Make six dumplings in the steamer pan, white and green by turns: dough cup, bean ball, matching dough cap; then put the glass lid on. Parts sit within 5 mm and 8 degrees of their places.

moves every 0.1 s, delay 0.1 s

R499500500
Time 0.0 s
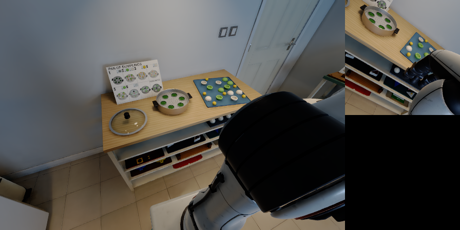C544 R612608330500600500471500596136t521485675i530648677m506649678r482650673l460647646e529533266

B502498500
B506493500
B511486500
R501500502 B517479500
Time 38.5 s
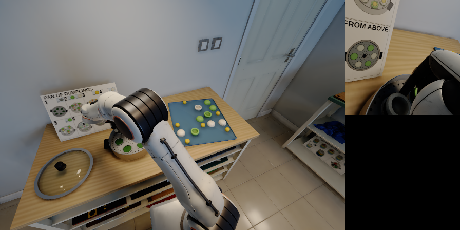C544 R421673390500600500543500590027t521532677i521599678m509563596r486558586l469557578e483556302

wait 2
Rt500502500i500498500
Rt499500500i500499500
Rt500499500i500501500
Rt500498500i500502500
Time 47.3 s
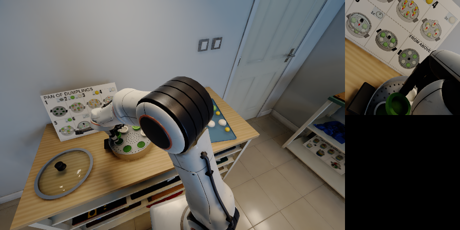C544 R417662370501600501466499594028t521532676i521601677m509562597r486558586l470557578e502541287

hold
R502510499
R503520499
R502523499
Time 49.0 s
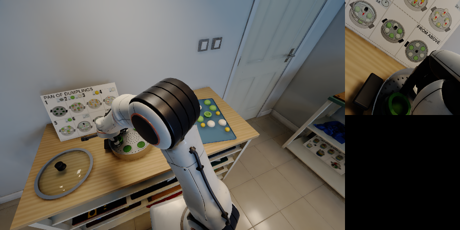C544 R418674369500600501466499594031t521530676i521602678m509562597r486558586l470557578e498543291

Rt500494500i500506500m500500501r500500501l500500501
Rt500490500i500510500m500500505r500500503l500500502
Rm500499506l501498504
Rt501495500m500500506r500500503
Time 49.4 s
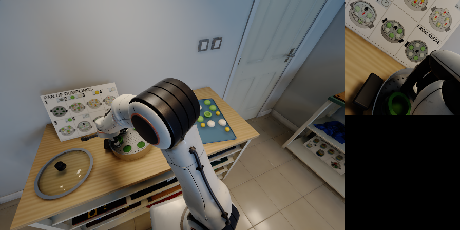C544 R418674369500600501466499594043t521522676i521611678m509562600r486558588l469556580e498543291

Rr499500503l500500503
Rr499500503l500500502
R501497499r500500503l500500502
R501488499m500500501r500499502
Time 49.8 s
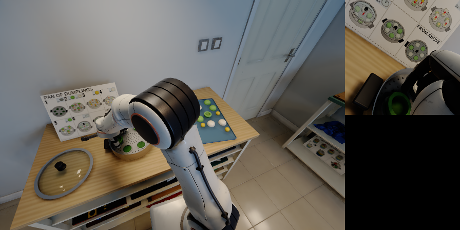C544 R418674369500600501466499594047t521519676i521613678m509562605r486558592l470555584e498543291

R503478500
R511469506
R522466513
R535473521
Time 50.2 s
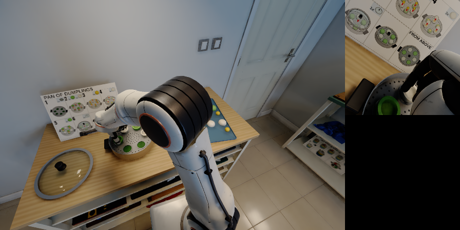C544 R421664371500600501466499594047t522519676i521613678m509562606r486557594l469555584e502541288

R543484525
R547491529
R548494529
R548496529
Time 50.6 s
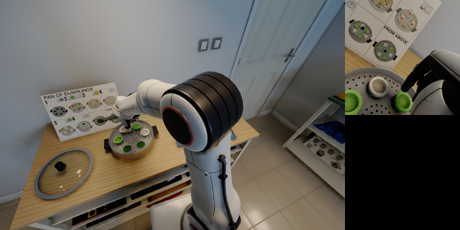C544 R439657383499600501466499594047t522519676i521613678m509562606r486557594l469555584e512538286

R548496529500501499500
R547497528
R547498529
R547499529
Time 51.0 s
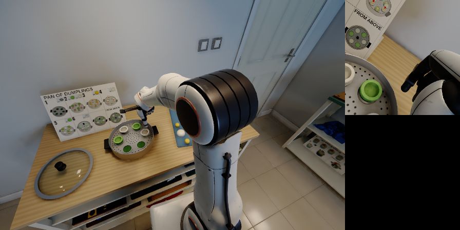C544 R459656396499600500467500594047t522519676i521613678m509562606r486557594l469555584e517537288

R547499529
R548499529
R548499529
R548499529
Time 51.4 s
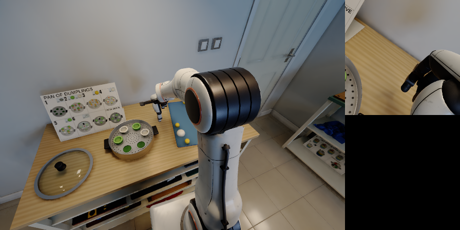C544 R479656409500600500467500594047t522519676i521613678m509562606r486557594l469555584e521538293

R548499528
R548499528
R547499528500501500500
R546499528
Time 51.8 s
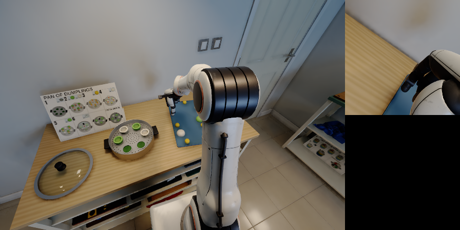C544 R499656422500600500467500595047t522519676i521613678m509562606r486557594l469555584e525541301

R547499529
R547500528
R547502528
R547504528501501499500
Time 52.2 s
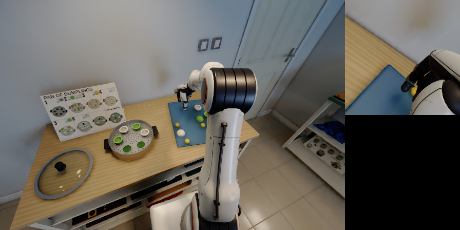C544 R519657435499600499468501595047t522519676i521613678m509562606r486557594l469555584e531546311

R546506528
R545509528
R544514527
R538521524
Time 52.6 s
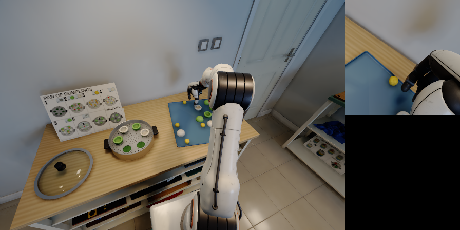C544 R539661447500600499468501595047t522519676i521613678m509562606r486557594l469555584e538554322

R530526519
R519526511
R509521504
R502511501
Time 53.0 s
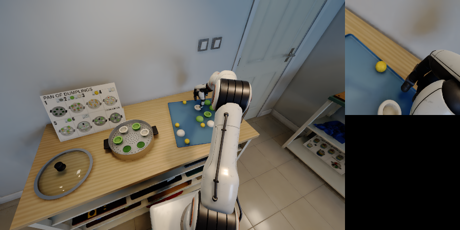C544 R550672454500600499468501595047t522519676i521613678m509562606r486557594l469555584e544565332

hold
hold
hold
hold
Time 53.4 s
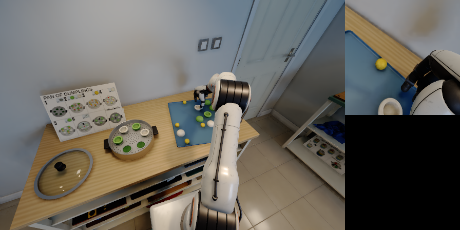C544 R551673455500600500469500595047t522519676i521613678m509562606r486557594l469555584e545566333

R499499498
R498499498
hold
R498499499
hold
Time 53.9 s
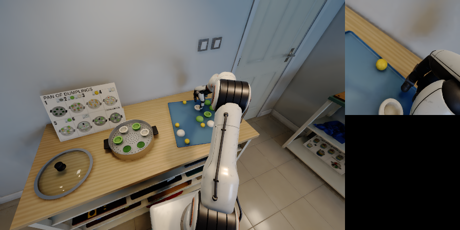C544 R550673455500600500469500595047t522519676i521613678m509562606r486557594l469555584e545566333

hold
R502509498t500504500i500497500
R503519497t500506500i500495500
R502521497
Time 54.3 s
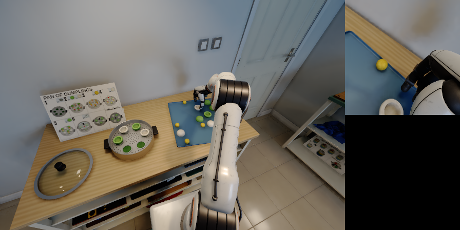C544 R550675455500600500469500595046t522520676i521613678m509562606r486557594l469555584e545566333

R501512499t500504500i500496500
R500505499t500504500i500496500
Rt500504500i500496500
Rt500504500i500496500
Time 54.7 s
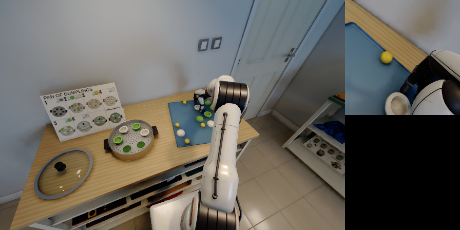C544 R551681454500600500469500595037t522526677i521607678m509562606r486557594l469555584e545568335

Rt500504500
Rt500504500i500497500
Rt500499500i500496500
Rt500502500i500498500m500500499r500500499l501501499
